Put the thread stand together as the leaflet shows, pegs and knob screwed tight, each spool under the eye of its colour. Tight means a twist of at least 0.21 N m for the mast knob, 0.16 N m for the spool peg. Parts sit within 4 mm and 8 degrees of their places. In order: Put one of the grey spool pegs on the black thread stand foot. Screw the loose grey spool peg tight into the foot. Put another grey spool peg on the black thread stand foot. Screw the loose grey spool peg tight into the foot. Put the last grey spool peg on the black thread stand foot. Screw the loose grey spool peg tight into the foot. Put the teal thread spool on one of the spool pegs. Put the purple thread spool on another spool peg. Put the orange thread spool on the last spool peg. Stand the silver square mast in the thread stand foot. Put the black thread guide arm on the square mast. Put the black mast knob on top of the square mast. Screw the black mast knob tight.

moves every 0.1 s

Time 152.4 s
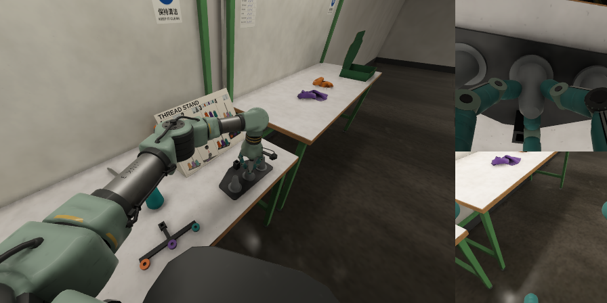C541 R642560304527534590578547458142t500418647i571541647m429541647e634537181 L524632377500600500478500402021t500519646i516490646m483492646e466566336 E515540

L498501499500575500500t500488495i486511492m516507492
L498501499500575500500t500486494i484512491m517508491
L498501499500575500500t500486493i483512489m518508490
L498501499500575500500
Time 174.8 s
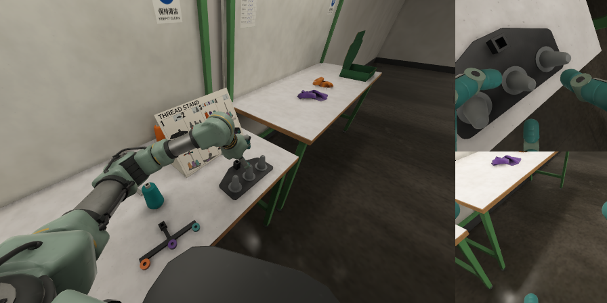C541 R642559304527534590578547458142t500418647i571541647m429541647e635537181 L514611374538578549552438559066t500541647i535480647m464480647e430588331 E515540

L481488490522498481500
L485491492516499486500
L490494495510499491500e484521483
Le493512491
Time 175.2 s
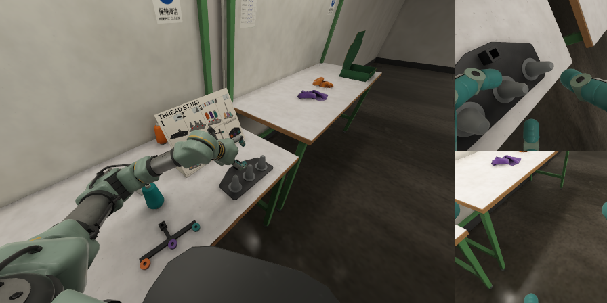C541 R642559305527534590578547458142t500418647i571541647m429541647e635537182 L510608372548563562540422548066t500541647i535480647m464480647e418597323 E515540

hold
hold
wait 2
R498497499 L499498499
R499493499e501496502 L499494499e501495500
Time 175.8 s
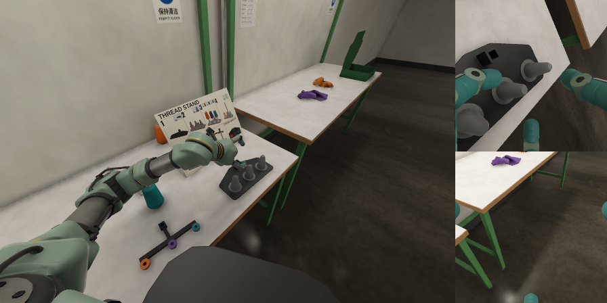C541 R642559305527534590578547458142t500418647i571541647m429541647e635537182 L510608372548561562540421547066t500541647i535480647m464480647e418599322 E515540

R499486499e501489502 L499487499e501488500
R499478499e501480502 L499478499e501479500
R499469499e501474502 L499470499e501472501
R498464499e501470502 L499464499e501467502
